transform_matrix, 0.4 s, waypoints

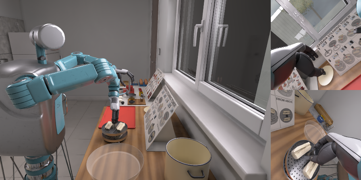R 442 -27 120, -7 -1 -100, -14 -99 2, 16, tips 15 28 124, 22 57 125, 5 60 125. L 577 241 272, 42 -13 -90, -86 26 -44, 44, tips 15 -17 124, 21 -76 125, 4 -76 125. Base. Camera 341 -912 573, 23 93 -29, 97 -24 1
right matrix: 0.987 -0.141 -0.074 0.442 -0.142 -0.990 -0.013 -0.027 -0.072 0.023 -0.997 0.120; gripper: 0.016; thumb: 0.015 0.028 0.124; index: 0.022 0.057 0.125; middle: 0.005 0.060 0.125
left matrix: -0.289 -0.862 0.416 0.577 -0.957 0.259 -0.127 0.241 0.002 -0.435 -0.900 0.272; gripper: 0.044; thumb: 0.015 -0.017 0.124; index: 0.021 -0.076 0.125; middle: 0.004 -0.076 0.125
base: 0.000 0.000 0.000

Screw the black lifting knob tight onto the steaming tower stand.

right matrix: 0.997 -0.022 -0.074 0.443 -0.023 -1.000 -0.013 -0.027 -0.074 0.014 -0.997 0.120; thumb: 0.015 0.026 0.124; index: 0.022 0.058 0.125; middle: 0.005 0.061 0.125
